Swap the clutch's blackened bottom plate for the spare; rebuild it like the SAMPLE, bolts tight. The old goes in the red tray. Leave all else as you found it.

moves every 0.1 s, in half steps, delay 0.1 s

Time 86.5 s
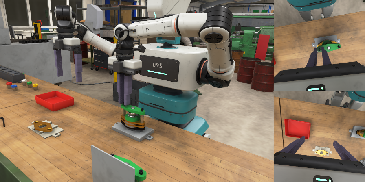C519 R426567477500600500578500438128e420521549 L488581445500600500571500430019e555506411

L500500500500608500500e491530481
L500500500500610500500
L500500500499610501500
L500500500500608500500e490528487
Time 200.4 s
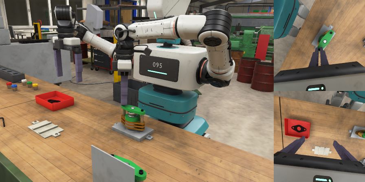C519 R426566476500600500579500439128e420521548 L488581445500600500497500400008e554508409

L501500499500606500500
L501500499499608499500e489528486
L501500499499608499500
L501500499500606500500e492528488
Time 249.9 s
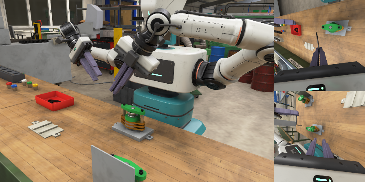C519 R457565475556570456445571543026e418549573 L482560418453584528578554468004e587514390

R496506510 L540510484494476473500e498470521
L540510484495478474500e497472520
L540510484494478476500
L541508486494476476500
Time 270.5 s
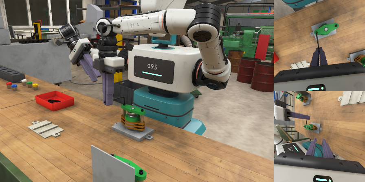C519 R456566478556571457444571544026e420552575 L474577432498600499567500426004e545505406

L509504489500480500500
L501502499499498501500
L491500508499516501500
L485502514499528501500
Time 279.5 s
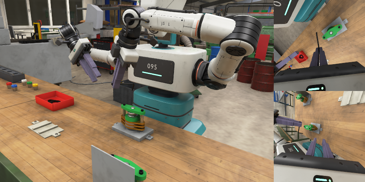C519 R457566477556571456444571543026e419551574 L479563442472591532535541416004e567513391

R530472427e479422446 L490480454520472509500
R535466417e483412433 L490482454521472510500
R538462415e489416425 L491484453521472510500
R538462412e495422419 L490482454519472512500
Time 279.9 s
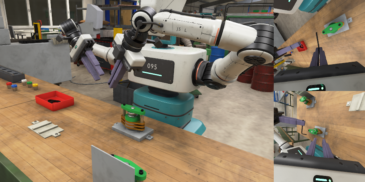C519 R463560463556571457444570544026e415535562 L477559432459582539547556432004e577517388

R538462412e502428418 L488482456518472510500
R536464416 L488488461517476509500
R533468424 L487494471515480507500
R524476441 L483506491
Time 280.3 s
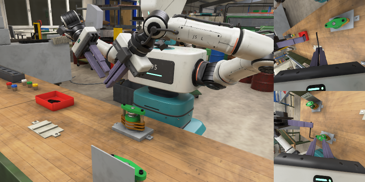C519 R471552444556571457444570544026e415519544 L475556422445573540555568451004e585522386

R517484462 L483516505501496501500
R506490483 L487512507
R502496496 L497504503
L500500500
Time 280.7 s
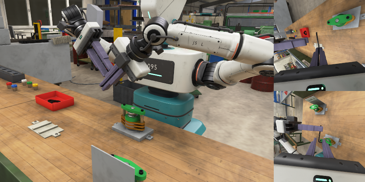C519 R475548435556571457444570544026e417514535 L472558422441571540556571457004e585523385

hold
hold
hold
R504510493
R512518486499500501500
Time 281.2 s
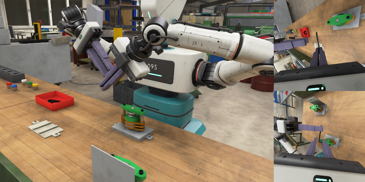C519 R475548435556571457444571544026e417514535 L472558422441571539556571456004e585524385

R515520483
R515520486
R513518488
R512518489
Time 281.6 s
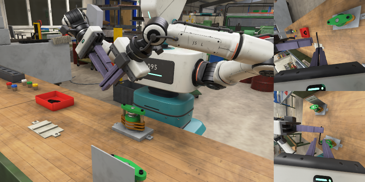C519 R478552432555571456444571543026e417514532 L472558422441571539556571456004e585523385

R513516490
R512514492
R506510494
R503504497
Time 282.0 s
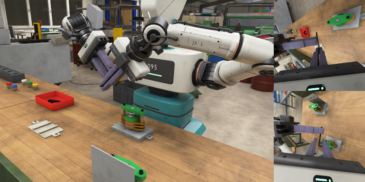C519 R481556429555571456444571543026e417513529 L472558422441571539556571456004e585523385

hold
hold
R500500500500500500474
hold
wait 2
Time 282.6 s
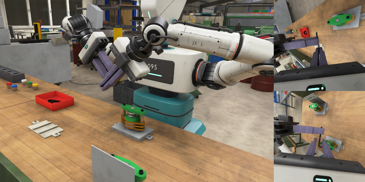C519 R481556429555571456444571543026e417513529 L472558422441571539556571456004e585523385

hold
hold
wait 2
L500500500501500501522
hold
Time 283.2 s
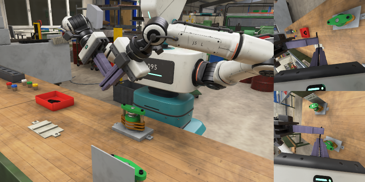C519 R481556429555571456444571543005e417513529 L472558422441571540556571456004e584524385

hold
hold
hold
hold
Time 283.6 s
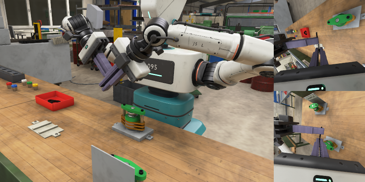C519 R481556429555571456444571543005e417513529 L472558422441570540555571457018e585524385

hold
hold
L506494497
L516482491
L526468481499500499500
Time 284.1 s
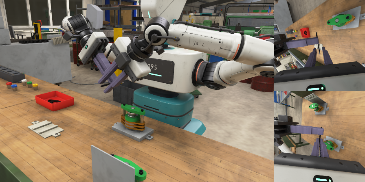C519 R481556429555571456444571543005e417513529 L472557421441570540555571457026e585524385

L536460477
L543466473497500494500e528488509
L549478470495500489500
R489502503500498503500 L555490467489500483500
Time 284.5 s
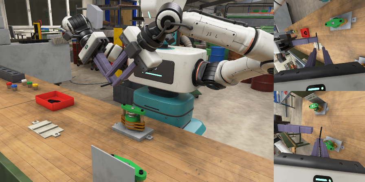C519 R481556429555571456444571543005e417513529 L481549416443572539557569456026e591523386

R472504508500492506500 L563506465484500477500
R447508511501484510500e493510504 L569516462481500471500
R422512516501478516500 L573518461481498468500
R405516522502472520500 L573516461480498470500e508476514
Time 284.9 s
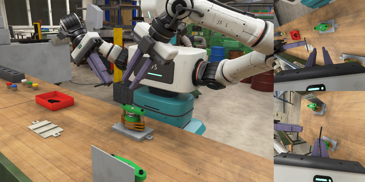C519 R473557431555574461437567538005e416515529 L495551408457585529568552449026e594520388

R397518526501470521500 L573516461480500470500e508478514
R395518526501470524500 L573514461478500468500e503482511
R393518524501470524500 L573514461480500467500e501484510
R392516523502470523500 L570514461481500468500e503486509
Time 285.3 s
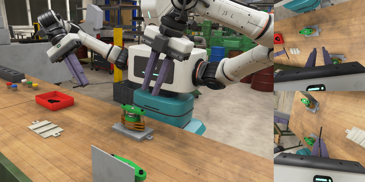C519 R450561436550582473420556522005e414519529 L511554399478596515578527443026e596516391

R390518524502470523500 L567512464481500471500e505490509
R390518524501468524500 L557510470484500477500e506492506
R392518523501468524500 L540506478489500483500
R391516521502470523500 L523504486493500490500
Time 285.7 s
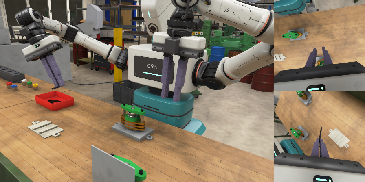C519 R426565441541590484409542502005e413520525 L525556392496600502581504441026e598514392

R391516521502470523500 L509502495497500494500
R389516523501470524500
R389516523502468526500
R389516520502468526500e509498466
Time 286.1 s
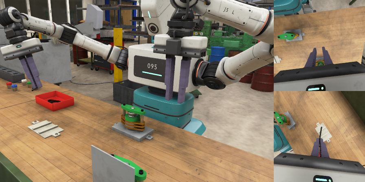C519 R403568446529596493405527481005e413522519 L526556391500600500581500441026e598513393

R389514520501470524500
R388512521501470524500
R389516520501470524500
R396524516501472524500
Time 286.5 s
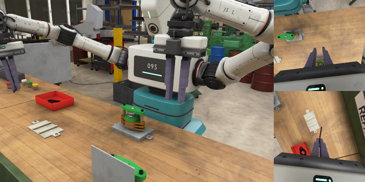C519 R379572451514599498409512460005e414523511 L526556391500600500581500441026e597513393

R411534513501474521500
R432552510501480516500
R456574503500488511500
R477592502
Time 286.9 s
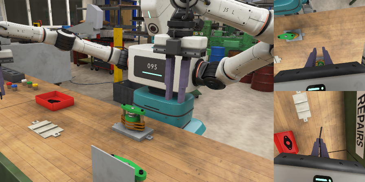C519 R362581454502600500416501445005e414528505 L526556391500600501581500441026e597513393

R492600500
R499590499
R500572497
R500550500
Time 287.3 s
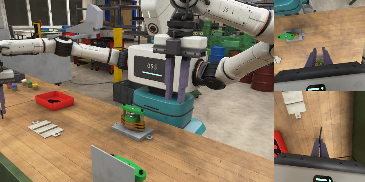C519 R360601454500600500417500444005e410536510 L526557391500600501581500441026e598513393

R500534500
R500520500
hold
hold
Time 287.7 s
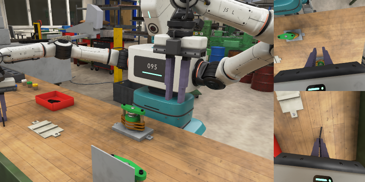C519 R360608454500600500417500444005e409539511 L526556391500600501581500441026e598513393

R500500500500500500521 L500500500500500500540
L500500500500500500540
L500500500500500500540
L500500500500500500540
L500500500500500500540
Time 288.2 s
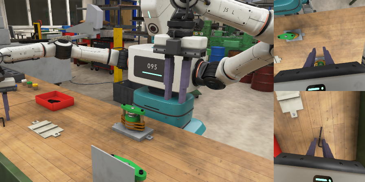C519 R360608454500600500417500444026e409539511 L526557391500600501581500441043e598513393

L500500500500500500540
L500500500500500500540
L500500500500500500530
hold
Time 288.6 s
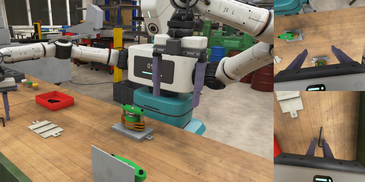C519 R360608454500600500417500444026e409539511 L526557391500600501581500441116e598513393

hold
R500498500
R500482500
R500462500e506478494
R500446500
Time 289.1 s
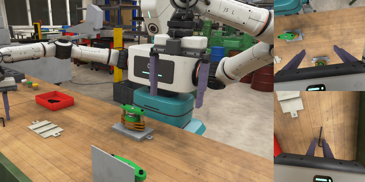C519 R360606454500600500417500444026e409539511 L526557391500600501581500441128e598513393

R504436499500500500540
R516430499500500500540
R528428498500500500540
R542428498500500500540
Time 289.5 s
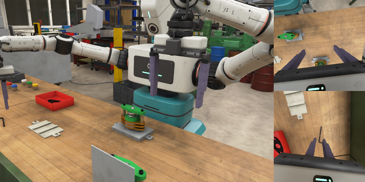C519 R361593454500600499417499444038e411532511 L526557391500600501581500441128e597513393

R551430498501500499540
R542446498501500499540
R528464498500500500529
R514484500
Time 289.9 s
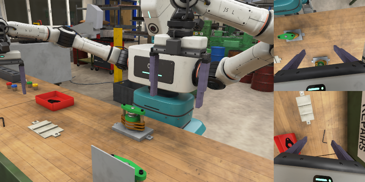C519 R371578454500600500417499444118e413525515 L527556391500600501581500441128e597513393

hold
hold
hold
R500500500
